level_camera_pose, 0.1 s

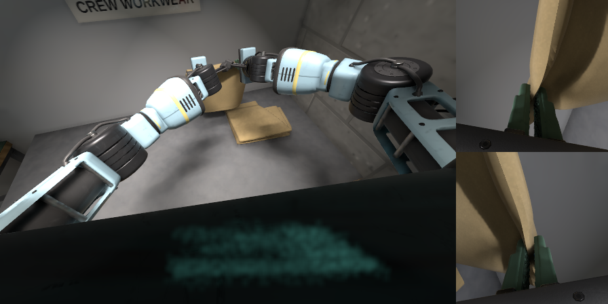R 41 335 689, -31 35 89, -10 -94 33, 8. L -124 338 633, -30 35 89, 10 94 -33, 7. Base. Head -9 54. Camera 1421, 0 81 58, 100 0 0
R510584422469535589490406533008 L469585408470535589510594467007 B500500500 E500500

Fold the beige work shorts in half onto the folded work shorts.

R510584422470535589490406533004 L469584408470534589510594467004 B515468492
